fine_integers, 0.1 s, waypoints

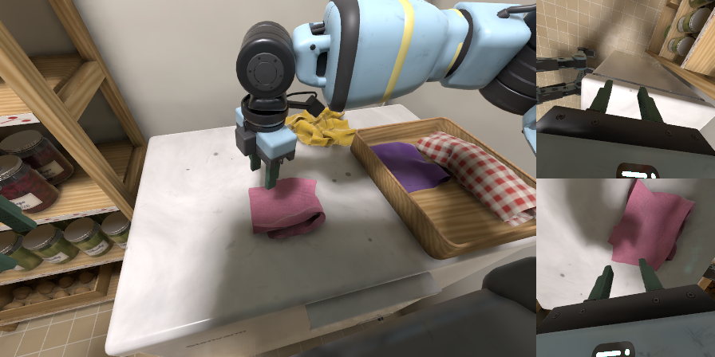R 498 -88 81, 3 3 -100, -95 -30 -4, 46. L 419 262 131, 0 0 -100, 100 -1 0, 44. Base. Camera 211 -21 391, 65 -18 -74, -26 -96 0
49755,-8813,8123,-24936,18340,-81,4562,41908,26222,13091,22298,22128,-18,4443,0,0,0

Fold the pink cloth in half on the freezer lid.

50513,-6715,6257,-22831,21298,121,4562,41906,26143,13064,22298,22126,-23,4443,-1,22,0
